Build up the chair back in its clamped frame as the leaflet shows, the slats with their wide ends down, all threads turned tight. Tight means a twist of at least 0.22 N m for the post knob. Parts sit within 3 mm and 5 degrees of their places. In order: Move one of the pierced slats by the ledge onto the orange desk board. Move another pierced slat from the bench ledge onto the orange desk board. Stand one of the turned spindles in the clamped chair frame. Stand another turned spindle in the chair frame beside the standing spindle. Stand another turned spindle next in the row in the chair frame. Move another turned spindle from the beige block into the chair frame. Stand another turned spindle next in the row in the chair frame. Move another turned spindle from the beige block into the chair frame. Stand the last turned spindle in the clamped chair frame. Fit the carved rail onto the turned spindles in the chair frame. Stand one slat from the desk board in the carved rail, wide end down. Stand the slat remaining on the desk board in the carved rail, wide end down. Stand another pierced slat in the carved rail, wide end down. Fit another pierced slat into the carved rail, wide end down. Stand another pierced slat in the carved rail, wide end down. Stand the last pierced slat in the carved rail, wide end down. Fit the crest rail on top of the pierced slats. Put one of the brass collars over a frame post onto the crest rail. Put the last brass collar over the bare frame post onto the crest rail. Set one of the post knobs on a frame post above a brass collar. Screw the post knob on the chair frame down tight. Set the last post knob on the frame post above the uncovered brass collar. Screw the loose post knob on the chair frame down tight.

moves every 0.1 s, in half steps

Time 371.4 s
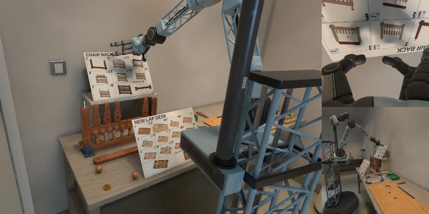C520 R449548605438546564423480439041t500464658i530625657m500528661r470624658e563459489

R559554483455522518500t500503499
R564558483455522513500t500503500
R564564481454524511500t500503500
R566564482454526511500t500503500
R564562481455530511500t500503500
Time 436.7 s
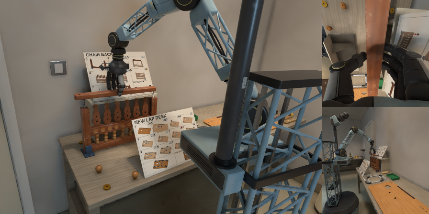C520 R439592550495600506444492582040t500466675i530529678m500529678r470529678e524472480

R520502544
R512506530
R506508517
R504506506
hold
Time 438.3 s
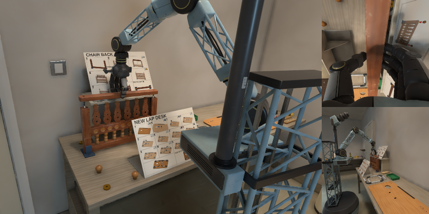C520 R441598555496600506444493582040t500466675i530529678m500529678r470529678e523475484

R500504500
hold
hold
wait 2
R500494500501500498500
R500492500501500496500
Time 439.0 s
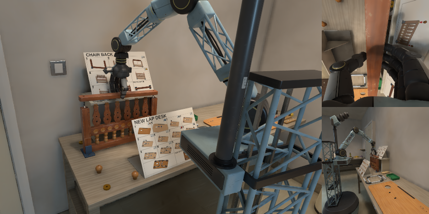C520 R441598555496600506444493583040t500466675i530529678m500529678r470529678e522475485

hold
R501494498503500497500
R503492499503500497500
hold
R501498503
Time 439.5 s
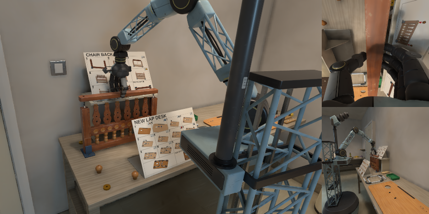C520 R441597555498600508444493582040t500466675i530529678m500529678r470529678e522475484

R501500503
R502500501501500498500
R503500499
R503502499501498498500
hold
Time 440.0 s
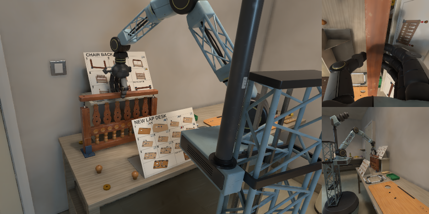C520 R441598555498600507443493582040t500466675i530529678m500529678r470529678e522475484

R500500500
R499500502501502498500
R499500504
R499500504
R499500502502500501500
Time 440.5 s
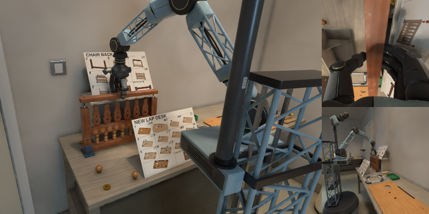C520 R441599555499600507444493582040t500465675i530528678m500529678r470529678e521476484

R500498500
hold
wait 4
R499500502
R499504502
R499506502
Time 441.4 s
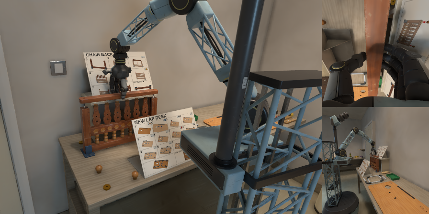C520 R441599555499600508444493582040t500465675i530528678m500529678r470529678e521476484

hold
hold
hold
R499500502501500498500
R499504502503500497500
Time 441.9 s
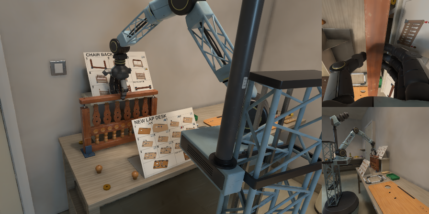C520 R441600555499600508443493582040t500465675i530528678m500529678r470529678e521476484

R499504502503500497500
hold
hold
hold
R499500502
R499504502
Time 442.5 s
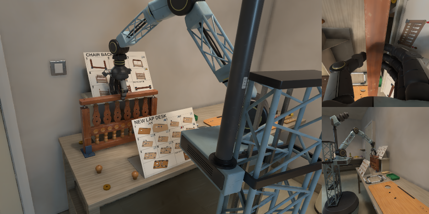C520 R441601555500600509443493582040t500465675i530528678m500529678r470529678e520476484

R499508502
R499510502
R499510502t500526492r500485495
R499510502
R499510502
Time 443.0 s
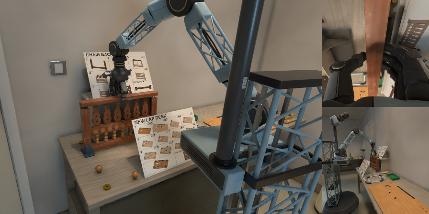C520 R441603555500600509443493582040t500465675i530528678m500529678r470528678e519477484

R499510502
R499510502
R501508503
R501508503
R499510502
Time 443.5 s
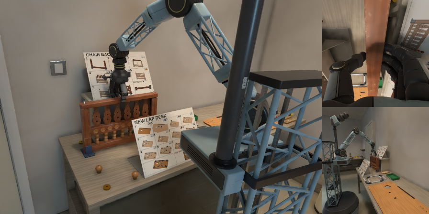C520 R441606555500600509443493582040t500465675i530528678m500528678r470528678e518478485

R499510502
R499510502
R500498500
hold
hold
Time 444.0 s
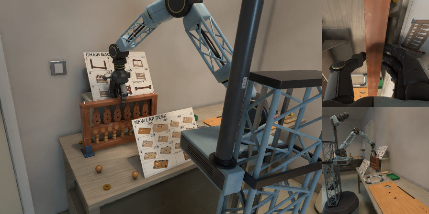C520 R441606555500600509443493582040t500465675i530528678m500528677r470528678e518478485

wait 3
R499500502500502500500t500518495i500491498m500492498r500490497
Rt500504499i500498499m500498499r500498499
R499500502500500500500t500499500i500501500m500501500r500501500
hold
Rt500500499i500501500m500501500r500501500
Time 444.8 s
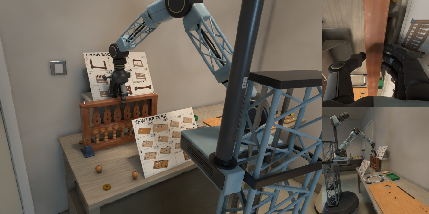C520 R441606555500600508444493582044t500462676i530529678m500529678r470530678e518478485

Rt500500499i500501500m500501500r500501500
Rt500498500i500504500m500504500r500504500
R502498501t500494500i500509500m500509500r500509500
R501480498t500493500i500509500
R501462492t500495500r500506500
R503460475t500499500m500503500r500503500
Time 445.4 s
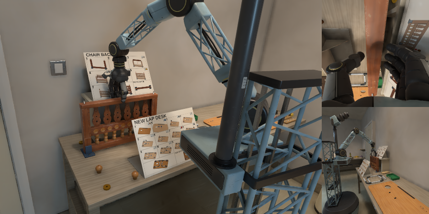C520 R441602555500600508444493582058t500456675i530538678m500538678r470538678e519477484

R502470458t500502500
R502486448
R502496448
R502504454
R500502466
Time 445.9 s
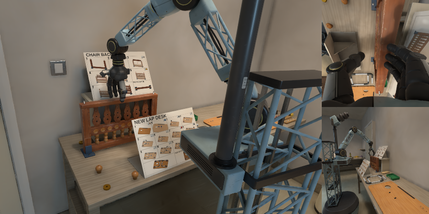C520 R442599542500600509444493582058t500458675i530539678m500539678r470539678e523472477

R501502481
R500500494
hold
hold
Rt500498501i500505502m500503501r500505501
Rt500487505i500523503m500515504r500520502
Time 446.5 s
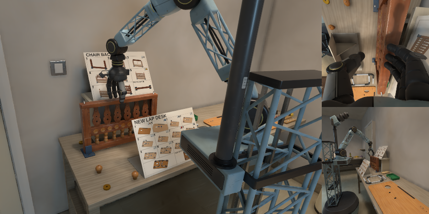C520 R442599540500600509444493582059t500458675i530540678m500540678r470540678e524471476

Rt500467505i500550500m500531504r500552498
Rt500455500i500566488m500543500r500571485
Rt500460496i500556481m500536497r500563478
Rt500476495i500537479m500523496r500537479
Rt500490497i500519486
